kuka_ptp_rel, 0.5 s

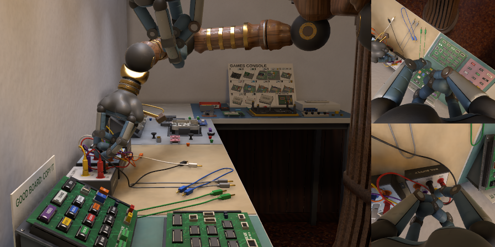R joints 26 87 -97 103 68 -64 42, 726 72 96, 34 29 -90, 69 58 44, 0, tips 0 20 150, 9 7 172, 0 -24 107, -11 8 172. L joints 73 108 -79 104 132 -97 22, 542 365 365, -23 -29 -93, -95 25 15, 0, tips 0 -20 150, 20 0 179, 0 24 108, -20 0 179. Torso joints 299. Base. Camera 582 1174 383, -6 -98 -18, -100 6 0

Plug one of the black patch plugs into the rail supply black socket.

R: PTP_REL {A1 0.21, A2 1.67, A3 0.60, A4 0.91, A5 1.31, A6 -0.33, A7 0.47}
R: SET_thumb({thumb_x 0.0, thumb_y -0.3, thumb_z 0.4})
R: SET_index({index_x 0.5, index_y 1.3, index_z -0.7})
L: PTP_REL {A1 0.59, A2 0.16, A3 0.43, A4 0.86, A5 0.18, A6 0.24, A7 0.30}
L: SET_thumb({thumb_x 0.0, thumb_y 0.5, thumb_z -2.3})
SET_base({forward 0.2, left 0.1, turn_left 0.04})
